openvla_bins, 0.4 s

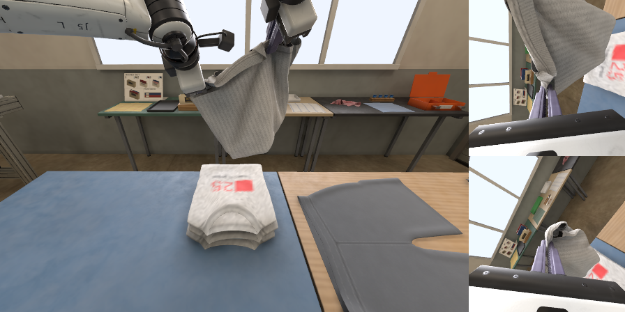R 93 -284 464, -1 -2 100, 38 92 2, 6. L -100 -198 513, -2 -2 100, 26 97 2, 6. Base. Head 0 31. Camera 515, 0 -85 -52

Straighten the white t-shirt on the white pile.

126 131 130 128 128 128 12 127 132 129 128 129 127 11 128 128 128 128 128
